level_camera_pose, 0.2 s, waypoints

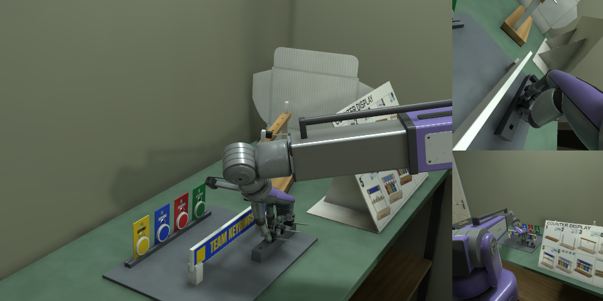R 113 647 1164, 15 99 -9, 54 0 84, 12, tips 15 34 122, 24 62 123, 6 60 123, -9 32 78, -18 32 70. Base. Camera 697, 1 36 93, 100 -2 0
R528662541515599491554500584012t500500500i500500500m500500500r500500500l500500500 B500500500

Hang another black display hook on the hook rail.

R528662541515598491554500584011t500501499i500497499r500500499l500501500
